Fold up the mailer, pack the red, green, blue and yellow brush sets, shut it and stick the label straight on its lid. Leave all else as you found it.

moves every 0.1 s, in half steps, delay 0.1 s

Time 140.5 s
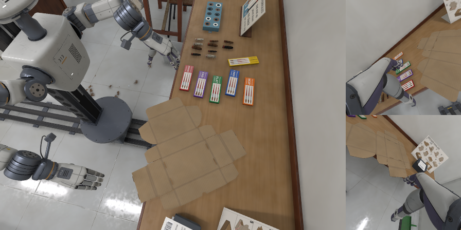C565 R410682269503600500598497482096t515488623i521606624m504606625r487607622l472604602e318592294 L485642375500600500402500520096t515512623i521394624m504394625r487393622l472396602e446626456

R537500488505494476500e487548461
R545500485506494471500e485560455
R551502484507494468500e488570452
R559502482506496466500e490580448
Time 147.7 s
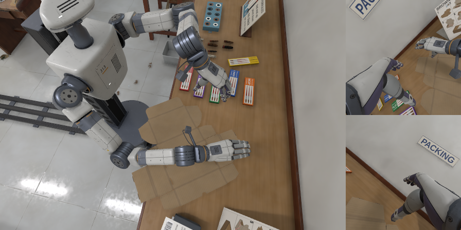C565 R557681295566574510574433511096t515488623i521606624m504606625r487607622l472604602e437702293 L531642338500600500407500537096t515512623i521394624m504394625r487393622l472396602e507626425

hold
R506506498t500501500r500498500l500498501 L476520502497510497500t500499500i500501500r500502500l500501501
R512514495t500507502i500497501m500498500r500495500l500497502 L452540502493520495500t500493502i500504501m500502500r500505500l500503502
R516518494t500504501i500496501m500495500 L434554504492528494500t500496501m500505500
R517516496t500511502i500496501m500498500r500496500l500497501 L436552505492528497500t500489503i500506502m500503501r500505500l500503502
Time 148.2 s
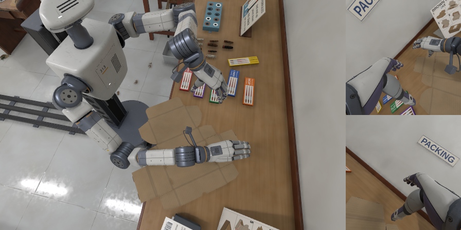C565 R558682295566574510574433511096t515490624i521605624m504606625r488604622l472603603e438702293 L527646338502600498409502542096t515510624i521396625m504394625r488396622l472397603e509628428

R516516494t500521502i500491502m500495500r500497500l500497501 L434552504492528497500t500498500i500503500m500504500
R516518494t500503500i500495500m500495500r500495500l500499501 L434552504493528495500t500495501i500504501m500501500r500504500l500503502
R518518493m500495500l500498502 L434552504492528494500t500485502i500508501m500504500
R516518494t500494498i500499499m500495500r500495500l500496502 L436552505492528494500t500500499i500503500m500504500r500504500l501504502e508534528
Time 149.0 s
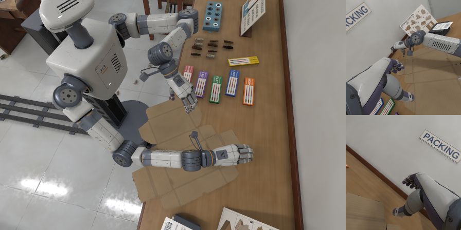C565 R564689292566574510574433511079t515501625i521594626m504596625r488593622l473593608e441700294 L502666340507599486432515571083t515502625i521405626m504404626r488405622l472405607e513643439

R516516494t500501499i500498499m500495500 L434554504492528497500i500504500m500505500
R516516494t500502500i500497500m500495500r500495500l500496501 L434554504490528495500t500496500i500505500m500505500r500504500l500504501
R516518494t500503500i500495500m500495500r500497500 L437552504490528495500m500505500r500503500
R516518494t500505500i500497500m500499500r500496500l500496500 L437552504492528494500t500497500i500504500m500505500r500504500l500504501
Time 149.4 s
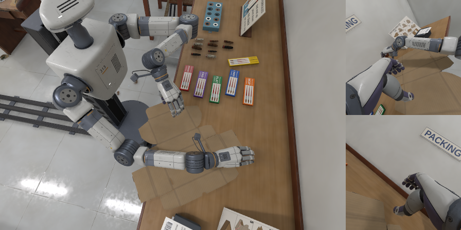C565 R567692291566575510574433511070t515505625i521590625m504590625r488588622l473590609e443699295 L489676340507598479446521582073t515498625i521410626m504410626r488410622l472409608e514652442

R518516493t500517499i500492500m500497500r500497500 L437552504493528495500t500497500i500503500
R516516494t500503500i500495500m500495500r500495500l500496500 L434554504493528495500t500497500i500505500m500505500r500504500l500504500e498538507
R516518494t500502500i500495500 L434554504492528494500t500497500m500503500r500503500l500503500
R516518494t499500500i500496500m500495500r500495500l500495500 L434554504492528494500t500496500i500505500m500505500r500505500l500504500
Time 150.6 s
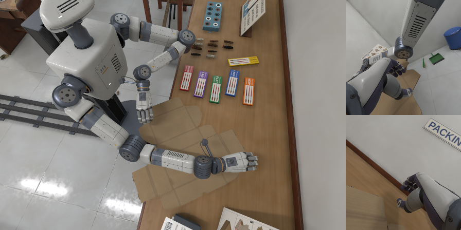C565 R576701288566574510574433511030t516527623i521570624m504575625r488576622l473578609e449694299 L456703341503593462494538592049t515486625i521422625m504422626r488422622l472420609e510676444

R500502500 Li500498500m500499500
R500512497 L500510497
R499532493 L499528496
R498544491 L499540496e493524504
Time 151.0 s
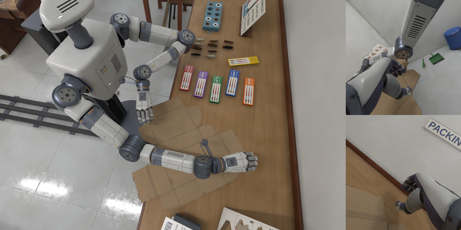C565 R576701288566574510574433511041t515519624i521575625m504575625r488576622l473578609e449695299 L456703341502593463494538592046t515483625i521422625m504422625r488422622l472420609e510677444

R498542494 L499540496e491522502
R497532497 L502534496
R497526500 L503528497
R497520500 L503518500
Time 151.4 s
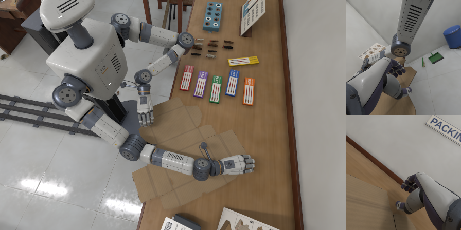C565 R575709287566574510574433511041t515519624i521575625m504575625r488576622l473578609e449696300 L456711340502593463494537593047t515483625i521422625m504422625r488422622l472420609e508681444

L501508502
hold
Rt499498500
Rt499497500
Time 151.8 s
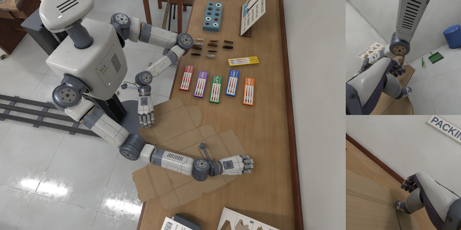C565 R575711287566574510574433511039t516521624i521575625m504575625r488576622l473578609e448697301 L456713340502593463494537593047t515483625i521422625m504422625r488422622l472420609e508683445

R500502500t499496501 L502500499
R491500502 L512498495
R481498506t499495501 L520496493
R474498494 L518498500
R470498478498500501500t500495500 L510500512497498500500
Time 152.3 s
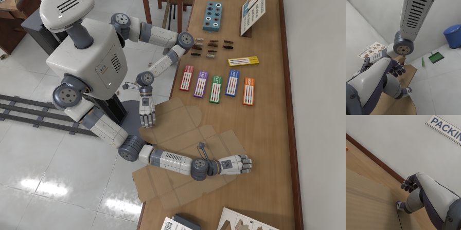C565 R573711287566574510574433511040t515520625i521575625m504575625r488576622l473578609e447699300 L459713340502593463494537593047t515483625i521422625m504422625r488422622l472420609e508682446

R461500452500500503500t500495500 L508500525
R451500440500498506500 L513500534494496500500
R443502431500498506500 L520498538494496500500
R441502432500498506500 L524500540494496500500
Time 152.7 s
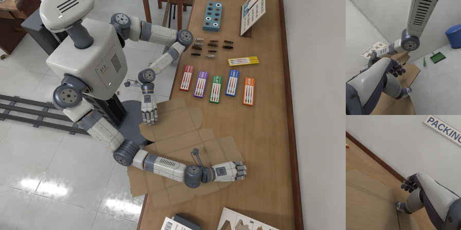C565 R565711278564576510575435512041t515519624i521575625m504575625r488576622l473578609e441701295 L461713344503592460492540591047t516484625i521422625m504422625r488422622l472420609e508682452

R440502433500498506500 L532500541494496500500e492486570
R438502434498498507500 L541500541494496500500t499501500
R435502437498498507500 L548500540494496500500
R431502441498498507500 L554498541494496500500
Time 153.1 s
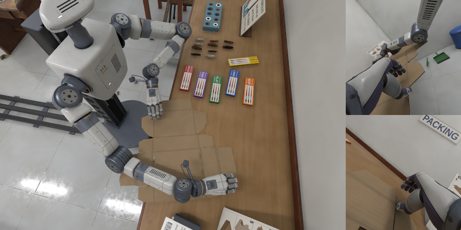C565 R553711266561579510577438513042t515518624i521575625m504575625r488576622l473578609e433702288 L468712352505590457490543590047t515484625i521422625m504422625r488422622l472420609e506681465

R427502446499498508500 L560498538493496498500
R424502452499498508500 L564496537493496498500
R424502457499498508500 L568498533493496498500
R420504463498498507500 L571498531493496501500
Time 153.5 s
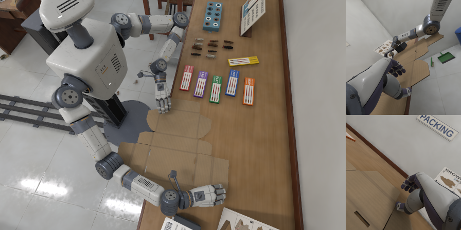C565 R538711256557582510580442515042t515518624i521575625m504575625r488576622l473578609e423703281 L479712360507588453488547587047t515484625i521422625m504422625r488422622l472420609e502676480

R417504466498498507500 L578498526493494501500
R417504474499498508500 L576498521493494498500
R416504480501498507500 L585500516493494495500t493499499
R416504485499498508500 L597504514493494495500t487499500
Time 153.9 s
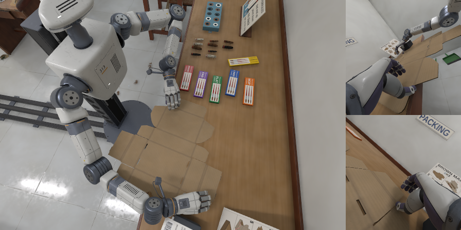C565 R522711249553584510583446516042t515518624i521575625m504575625r488576622l473578609e410704276 L492711364508586449485552584048t524485625i521422625m504422625r488422622l472420609e497672490

R417504492499498508500 L586504508493496498500t493499499
R414504495499498508500 L582500500493496498500
R416504504501498507500 L581500493493496498500t495502500
R418504510498498507500e416492491 L586500489493496498500
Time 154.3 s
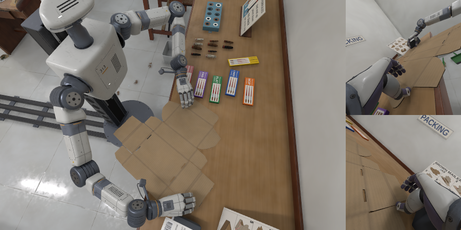C565 R506711248548587509585451517042t515518624i521575625m504575625r488576622l473578609e395704273 L509711365511583445484556581046t513483624i521422625m504422625r488422622l472420609e497669492

R421504515498498507500t500497501 L585502485493494498500t501501500
R423504518499498508500 L585500479493494498500
R430504523501498507500 L584500472493494498500t501502501
R434504528501498507500 L586500468493496498500
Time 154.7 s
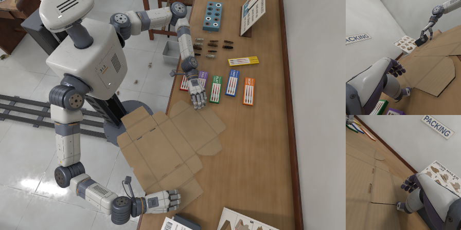C565 R490712251544589509587455519041t514519625i521575625m504575625r488576622l473578609e379702271 L526711362513580442481560578046t514483624i521422625m504422625r488422622l472420609e500667488

R439504534499498508500t501496500 L582502464493496498500t500502501
R443504536499498508500 L581502462493496498500t500502500
R450504537498498507500 L578502456495494497500
R456506541500498506500t502497500 L577502452495494497500
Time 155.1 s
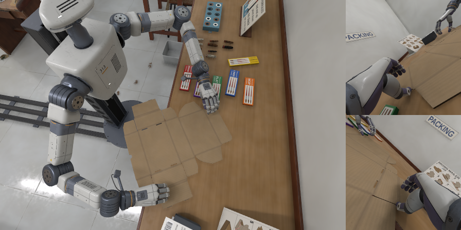C565 R478712257539592508589460520042t514518625i521575625m504575625r488576622l473578609e367700273 L542710355516577439480563575046t515483625i521422625m504422625r488422622l472420609e505667479

R460506542500500506500 L573502447493494498500
R463508545501500507500 L572502446493496498500
R468508549501498507500t502497500 L570502440493496498500t499503500
R471510549500498506500 L567502437495496497500
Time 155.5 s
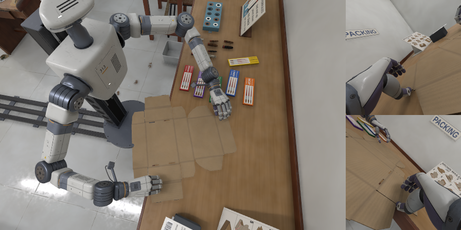C565 R470713265535593507591464521042t515518624i521575625m504575625r488576622l473578609e358700276 L556710345518575436479567572047t515484624i521422625m504422625r488422622l472420609e509668466

R475506551500498506500 L563502432495494497500
R476506552500500506500 L556502433495494497500
R483502544500500506500t501500500 L544502441493496498500
R485496531 L533502456
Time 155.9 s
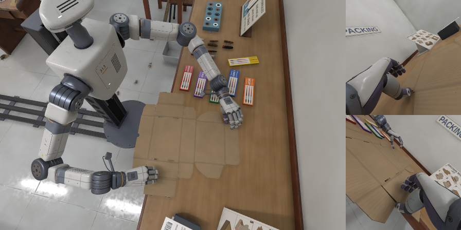C565 R465714275531595507592468522044t516516624i521575625m504575625r488576622l473578609e353700279 L567710333521572434478569569047t515484624i521422625m504422625r488422622l472420609e512669449

R482468513t501501500 L524500479496498498500
R481442503t500504500i500499500m500498500r500498500l500498500 L520494496
R510440521500502497500t500507499i500498500m500499500 L519492510496500498500
R546458550502504496500t500515498i500493499m500497500r500497500l500497500 L519488513496504498500t500501500
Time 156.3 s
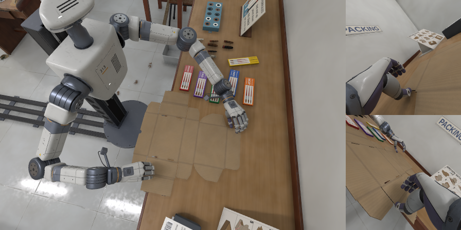C565 R462707278531595507592469522041t516518624i521574625m504574625r488575622l473577609e350699279 L572709329522570433478571567049t515486624i521422625m504422625r488422622l472420609e512670441

R562480578503502492500t499504500i500499500m500499500 L518490511496504498500t500499500
R553492589504494486500t500510498i500494499m500496499r500496500l500496500 L517490507496504498500t500498500
R527504593506484482500t499498501i500501501m500500501 L512494505494504500500
R505514588506476479500t500508499i500495500m500498500r500496500l500496500 L511492504493506498500
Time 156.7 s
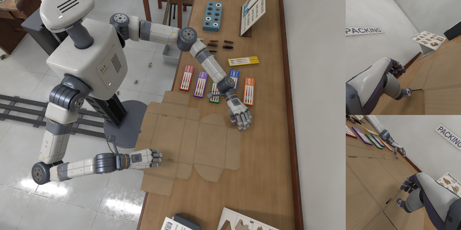C565 R472703293536593509590463522026t516529623i521569624m504571624r488571622l473573609e357697274 L576707331521568430480573565048t515485624i521422625m504422625r488422622l472420609e512669440

R493534580507474481500t499497502i500499501m500497501 L511494504493506498500
R491546563506478482500t500502500i500498500m500498500 L511494504493506498500
R494538536504486489500t501512496i500493498m500495499
Rt500497500i501500500m500498500
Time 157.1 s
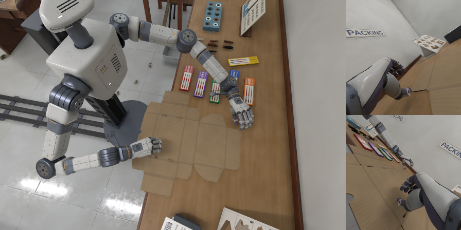C565 R472709307545587519580451534023t515530624i521567625m504569625r488568622l473570609e355704281 L577706331519565426484576562047t515484624i521422625m504422625r488422622l472420609e511670437

Ri500502501
R500500500
hold
R499504498 L498500501
R496510498500498500500 L497500503
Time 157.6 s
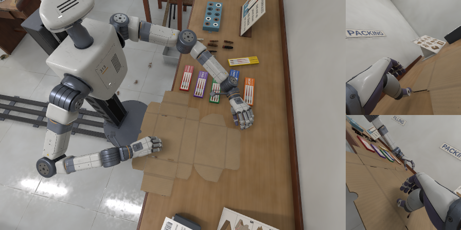C565 R472710308546587520579450535026t515527624i521567626m504568625r488568622l473570609e354705283 L578706331519564426484577562047t515484624i521422625m504422625r488422622l472420609e511670436

R495516497 L495500504500498500500
R495518497500498500500 L495500504
R496516495500498500500 L495500504500498500500
Rt500498501 L494500502500498500500
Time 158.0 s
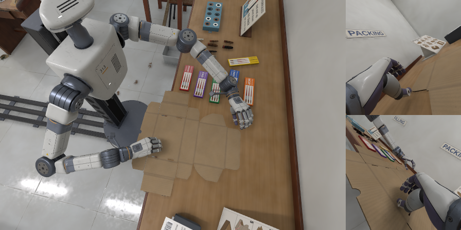C565 R471712308546587520579450536024t515528624i521567626m504568625r488568622l473570609e352705283 L577706332520564426483577562047t515484624i521422625m504422625r488422622l472420609e512670438

Rt500496502 L495500491
Rt499494502 L493500474
L491498455
Rt499493501 L492498448
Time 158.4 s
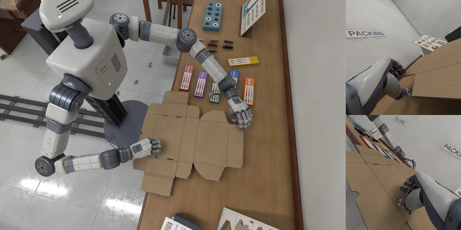C565 R470713307546587520579450536023t516530624i521567626m504568625r488568622l473570609e352705284 L576706331520564426482577562047t515484624i521422625m504422625r488422622l472420609e511670438

R502492499 L493498456
R502470499t498492501
R509460474498500504500t498494501i500499500m500499500r500499500l500499500
R520468438496504511500t499501500
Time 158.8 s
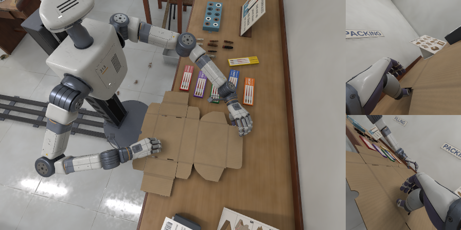C565 R471711307545587520579450536028t515525625i521567626m504568625r488568622l473570609e353705283 L574705323520564426483576562047t515484624i521422625m504422625r488422622l472420609e511671431

R533486403495506515500t501506499i500497499r500498500l500498500
R537498389493506519500t501511498i500495499m500498500
R537500386493506519500t501505499i500498500m500499500l500498500
R537500386492506518500t501507498i500497499m500498499
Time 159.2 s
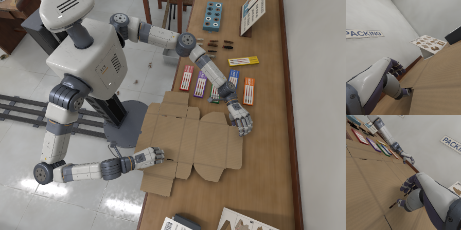C565 R475708292538591517584459536021t515529624i521564625m504566625r488566622l473568609e360697273 L574705323520564426482577562048t515484624i521422625m504422625r488422622l472420609e511671431

R535502388492506518500t500499500i500501500m500499500r500498500
R535506391492506518500t500504499i500498499m500498499l500499500
R529514411492506515500t500508498i500496499m500497499
R518526447495504510500t501511497i500494499m500497499
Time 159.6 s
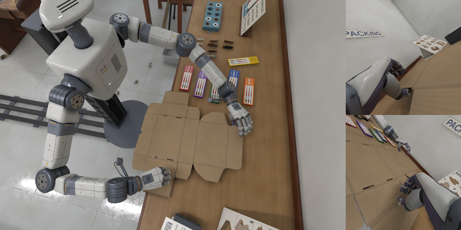C565 R482708270527596511590471534016t515533623i521563625m504564625r488564622l473567609e371690265 L574705323520564426482577562047t515484624i521422625m504422625r488422622l472420609e511671432

R507534481t500497501i500503501m500501501
R500536497t499490503
R500530500 L496478501500508500500
Rt499492502 L490440501500524500500
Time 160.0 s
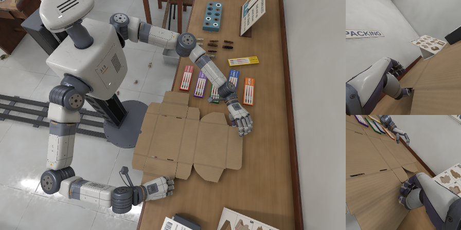C565 R484714263523597509591476533011t516536623i521562625m504564625r488564622l473566609e375691265 L574705323520564426482577562048t515484624i521422625m504422625r488422622l472420609e511671431

Rt499491502 L483404502500534500500
R500516500t499489503 L473390502500534500500
Rt499488503 L460390506503528500500t501500500i500499500m500499500r500499500l500499500
Rt499487503 L453392506503522500500
